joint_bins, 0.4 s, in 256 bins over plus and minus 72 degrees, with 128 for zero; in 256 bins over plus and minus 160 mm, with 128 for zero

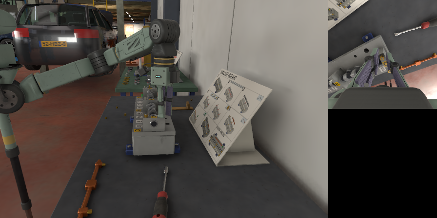R joints -26 106 75 75 78 108 154, 783 -131 179, 0 0 -100, -45 -89 0, 19. Torso joints 600. Base. Camera 729 -797 418, 8 94 -33, 100 -8 2

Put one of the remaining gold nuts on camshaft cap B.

126 130 126 128 126 130 122 41 128 128 128 128
